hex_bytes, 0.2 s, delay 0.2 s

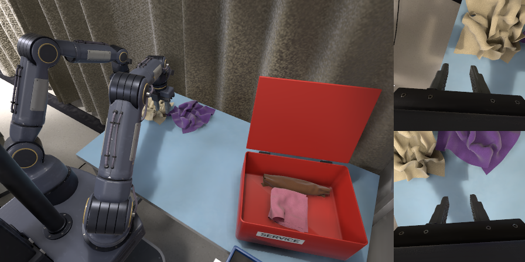R -153 731 846, 1 100 0, 91 -1 -41, 40. L -330 748 952, 0 100 0, 96 0 -29, 40. Base. Camera 868, 0 72 70, 100 0 0

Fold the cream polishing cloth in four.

800800800800800800A3D81A8208D57FA7FD839A32800800800
